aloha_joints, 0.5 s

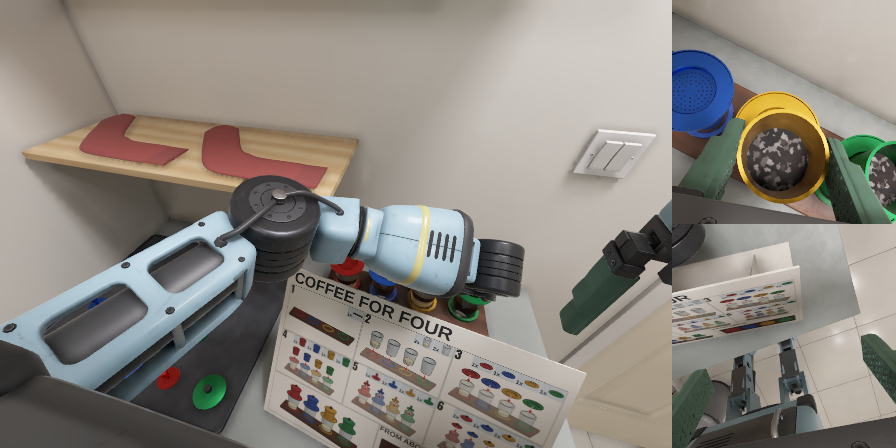R joints 129 50 -77 128 -57 104 -88, 300 -197 414, 0 0 -100, -14 -99 0, 110. L joints 103 -12 -108 66 -125 79 103, 570 -91 164, 62 17 -77, 26 -96 0, 57. Torso joints 486. Base. Head 15 40. Camera 136 22 619, 74 20 -64, 26 -97 0
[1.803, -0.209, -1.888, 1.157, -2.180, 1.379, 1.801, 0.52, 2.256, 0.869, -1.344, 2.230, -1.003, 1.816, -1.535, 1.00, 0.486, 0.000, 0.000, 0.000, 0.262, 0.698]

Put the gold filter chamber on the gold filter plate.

[1.775, -0.218, -1.894, 1.040, -2.183, 1.314, 1.723, 0.43, 2.256, 0.870, -1.344, 2.231, -1.003, 1.816, -1.535, 1.00, 0.486, 0.000, 0.000, 0.000, 0.259, 0.698]
